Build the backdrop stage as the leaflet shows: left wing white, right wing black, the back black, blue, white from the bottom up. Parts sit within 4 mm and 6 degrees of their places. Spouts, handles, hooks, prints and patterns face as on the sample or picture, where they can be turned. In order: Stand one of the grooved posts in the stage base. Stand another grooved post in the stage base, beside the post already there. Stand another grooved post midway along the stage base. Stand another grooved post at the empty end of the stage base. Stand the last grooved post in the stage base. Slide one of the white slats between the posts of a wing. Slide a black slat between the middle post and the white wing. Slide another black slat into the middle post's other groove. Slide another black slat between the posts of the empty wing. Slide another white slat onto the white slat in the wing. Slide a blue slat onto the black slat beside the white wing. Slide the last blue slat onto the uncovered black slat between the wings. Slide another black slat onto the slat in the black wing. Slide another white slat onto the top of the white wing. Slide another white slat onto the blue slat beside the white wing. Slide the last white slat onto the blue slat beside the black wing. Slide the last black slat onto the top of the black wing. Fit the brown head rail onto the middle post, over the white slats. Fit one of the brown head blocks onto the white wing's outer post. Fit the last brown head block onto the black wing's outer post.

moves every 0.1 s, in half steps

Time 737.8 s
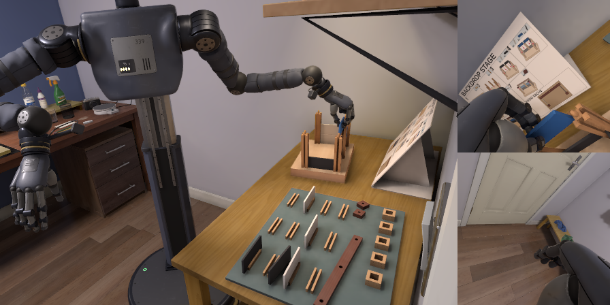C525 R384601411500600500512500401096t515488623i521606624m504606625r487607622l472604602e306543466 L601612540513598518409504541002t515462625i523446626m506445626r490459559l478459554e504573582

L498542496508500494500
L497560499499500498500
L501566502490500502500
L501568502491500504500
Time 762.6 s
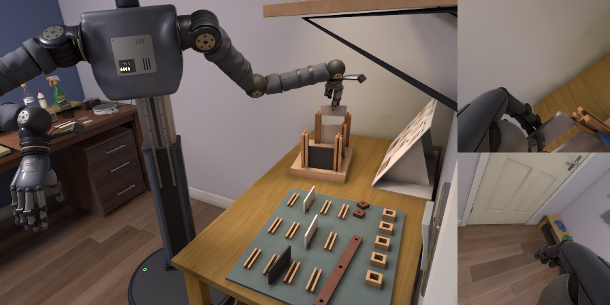C525 R384601411500600500512500401096t515488623i521606624m504606625r487607622l472604602e306543466 L609610590490599514456508411002t515463624i524446626m507445626r490459560l479459554e522574568

L498532501
L500540500498498501500
L500540500
L500532500
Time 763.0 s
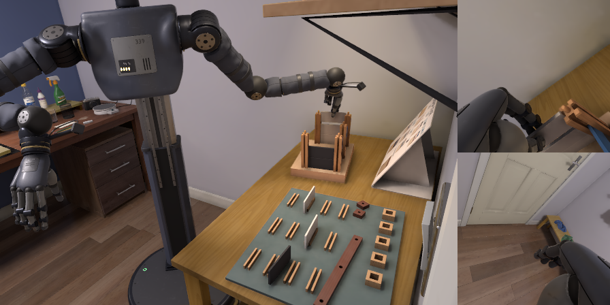C525 R384601411500600500512500401096t515488623i521606624m504606625r487607622l472604602e306543466 L608619590489599513457507410002t515463624i524446626m507445626r490459560l479459554e522576566

L500522500
L500510500
hold
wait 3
L500502500
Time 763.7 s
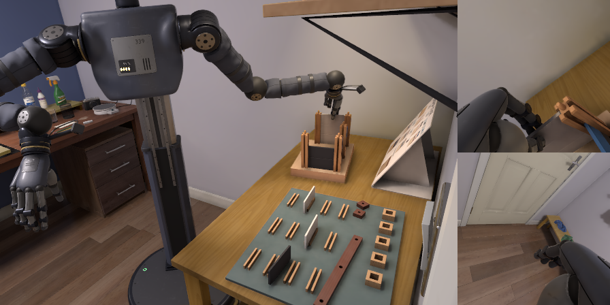C525 R384601411500600500512500401096t515488623i521606624m504606625r487607622l472604602e306543466 L608621590489599513457507410002t515463624i524446626m507445626r490459560l479459554e521576565

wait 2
L500500500t500496498i500502499
Lt500499500i500501500m500501500
L500498500t500501500i500499500m500499500
L500492500t500502500i500498500m500498500
L500476500t500503500i500496500m500496500
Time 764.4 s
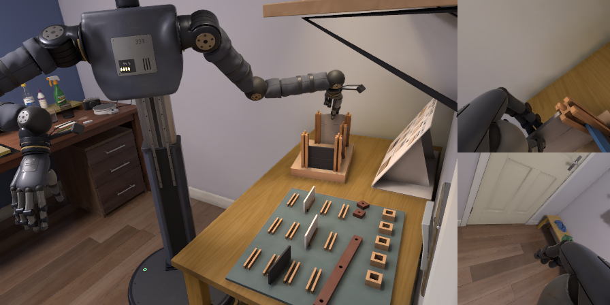C525 R384601411500600500512500401096t515488623i521606624m504606625r487607622l472604602e306543466 L608619590489599513457507410006t515465624i524444626m507444626r490459560l479459554e521576565

L500460500t500504500i500495500m500495500
L496448497t500509500i500489500m500489500r500500502l500500502e503486516
L495446494t500507500m500492499r500501504
L490460483501504502500r500501505
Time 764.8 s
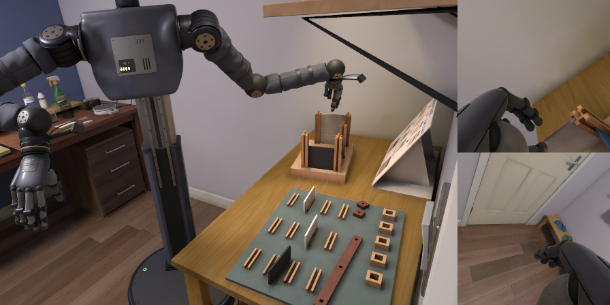C525 R384601411500600500512500401096t515488623i521606624m504606625r487607622l472604602e306543466 L608609589489599513456507410024t515473624i524434626m507434625r490459563l478459556e522574568

L483478468501510502500i500498500r500501503l500500502
L473492453500520500500r500500502
L464498437498530501500l500500502
L455500424499536503500r500500501
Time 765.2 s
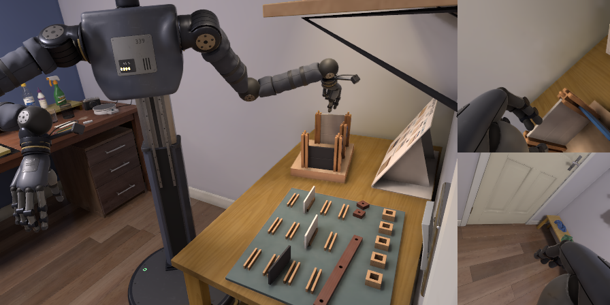C525 R384601411500600500512500401096t515488623i521606624m504606625r487607622l472604602e306543466 L601607577491599515441507419025t515473624i524433626m507433625r490460565l478459558e515577569

L452502416499538503500l500501501
L450506413499538503500e451518508
L451510410497538504500e455514508
L452512412497538504500l501501501e460512505
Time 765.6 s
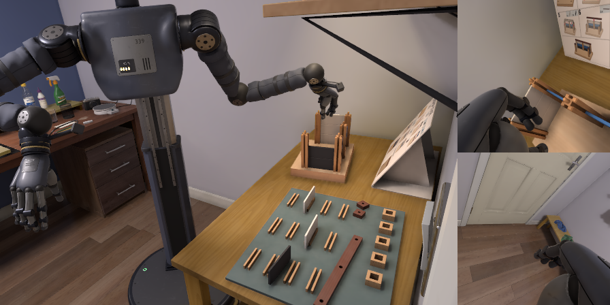C525 R384601411500600500512500401096t515488623i521606624m504606625r487607622l472604602e306543466 L591608558494598516421505439025t515474624i524433626m507433625r490460566l478460559e505582570

L452514412499538503500e463512502
L454516411499538503500e468510502
L457518412496538502500e471508500
L457522414496538502500e476506500
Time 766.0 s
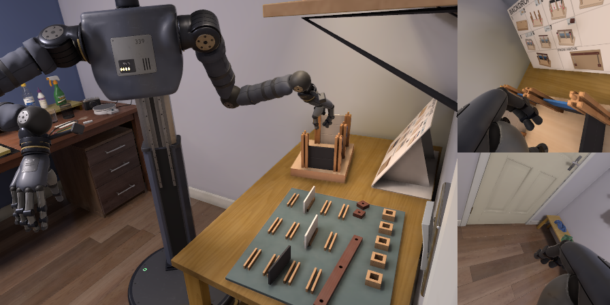C525 R384601411500600500512500401096t515488623i521606624m504606625r487607622l472604602e306543466 L581612539498599517407504465025t515474624i524433626m507433625r490460566l479461559e497584571

L458524416499538503500e479504499
L461526417499538503500e494492511
L462530418499538503500e508484521
L462536418499538503500e508490512
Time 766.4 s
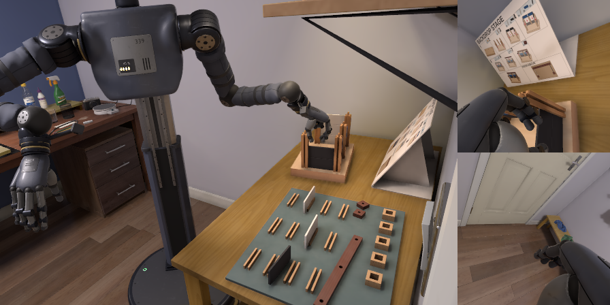C525 R384601411500600500512500401096t515488623i521606624m504606625r487607622l472604602e306543466 L572618521501598517400502493025t515474624i524433626m507433625r490460566l479461559e496583573

L465540419496536502500e504500498
L468544418496536502500
L468548418499538503500
L468550418499538503500
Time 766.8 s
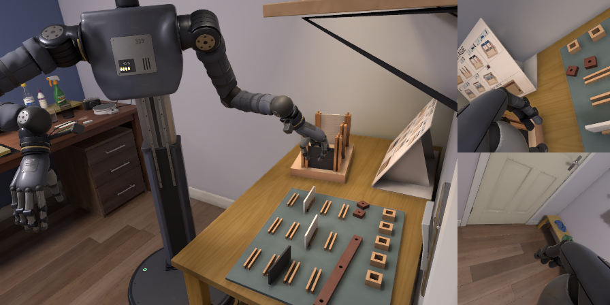C525 R384601411500600500512500401096t515488623i521606624m504606625r487607622l472604602e306543466 L565628503504599516402501521025t515474624i524433626m507433625r490460566l479461559e497584571

L469550420496538502500
L472546427496536502500
L477540436499532503500
L482530453499526503500e523498492
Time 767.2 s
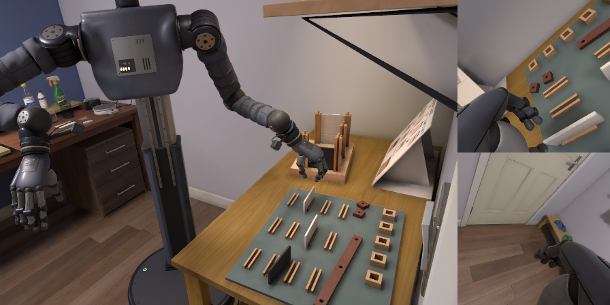C525 R384601411500600500512500401096t515488623i521606624m504606625r487607622l472604602e306543466 L559638488506599514411500545025t515474624i524433626m507433625r490460566l479461559e500586566

L488522470498520501500
L492522477498512501500
L492524479
L493516486
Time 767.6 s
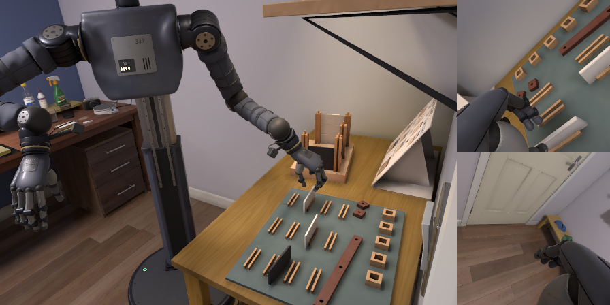C525 R384601411500600500512500401096t515488623i521606624m504606625r487607622l472604602e306543466 L557643483507599512414499551025t515474624i524433626m507433625r490460566l479461559e502586564

hold
L500500500
hold
hold
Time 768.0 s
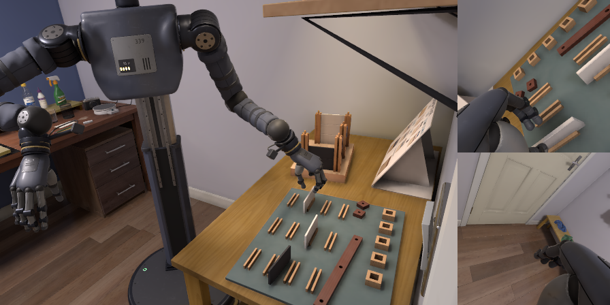C525 R384601411500600500512500401096t515488623i521606624m504606625r487607622l472604602e306543466 L557643482507599512414500551025t515474624i524433626m507433625r490460566l479461559e502587564

hold
L500512500t500495500i500507499m500505500
L498526501501500497500
L498536501t500495500i500506500m500505500
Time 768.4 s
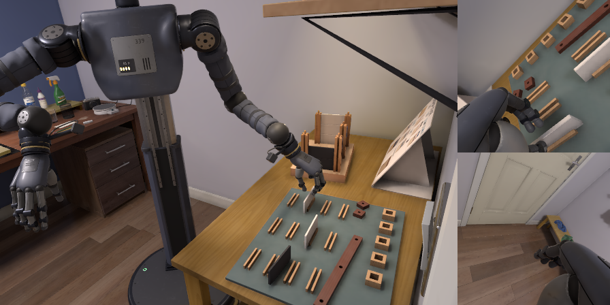C525 R384601411500600500512500401096t515488623i521606624m504606625r487607622l472604602e306543466 L557646482508599513414500551016t515469624i524439625m507438625r490460566l479461559e501587563

L498540501t500496500i500504500m500505500
L498534501t500496500i500505500m500505500
L500522500t500496500i500506500m500505500
L500510500t500496500i500505500m500505500
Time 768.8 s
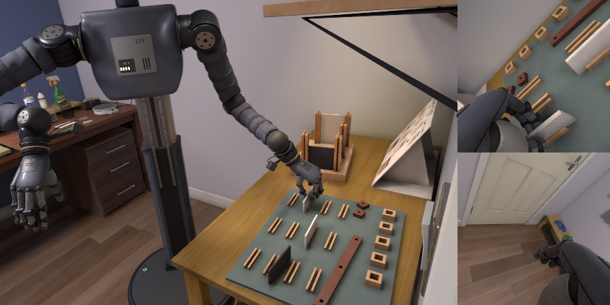C525 R384601411500600500512500401096t515488623i521606624m504606625r487607622l472604602e306543466 L557653483508599513414500551006t515465624i524444626m507443625r490460566l479461559e499588561

Lt500496500i500505500m500505500
L500500500t500495500i500501500m500505500
Lt500497499i499503499m499501499
L500498500t501494497i499504498m499501498r500500497l500500498
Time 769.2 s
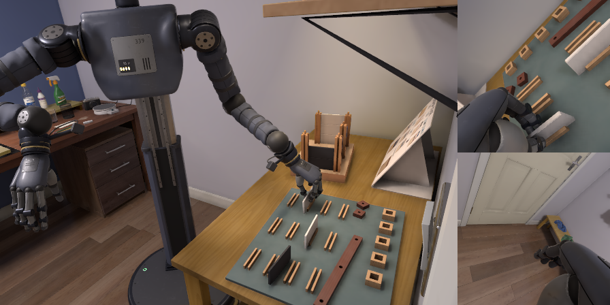C525 R384601411500600500512500401096t515488623i521606624m504606625r487607622l472604602e306543466 L557653483508599513414500551003t515464625i524446626m506446626r490460566l479461559e499589561

L500482500l501500497
L501462502t501492498i499505499m500504499r500500497
L505436511r500500497l501499497
L512418521e527474534
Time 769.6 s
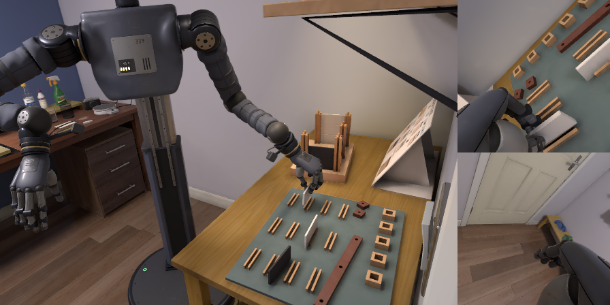C525 R384601411500600500512500401096t515488623i521606624m504606625r487607622l472604602e306543466 L558642484508599513414501551002t515463624i524447626m506446626r490460562l479460556e500587564

L522414538
L533420555r500499498l500499498
L538430568501498502500
L543438573
